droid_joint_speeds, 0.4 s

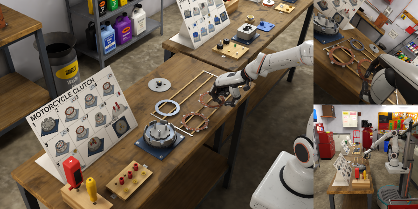R joints 32 -1 131 42 32 -85, 507 -166 43, 0 0 -100, 100 7 0, 2, tips 24 48 155, 26 83 157, 9 61 92, -13 58 83, -29 54 79. Torso joints 473. Base. Camera -9 1026 1108, 46 -61 -65, -80 -61 0

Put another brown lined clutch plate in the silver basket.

[-0.32, -0.21, -0.05, -0.49, 0.00, 0.79, 1.00, 0.000, 0.000, 0.000, 0.000, 0.000, 0.000, 0.000, 0.000, 0.000, 0.000, 0.000, 0.000, 0.000, 0.000, 0.000, 0.000, 0.000, 0.000, 0.000]
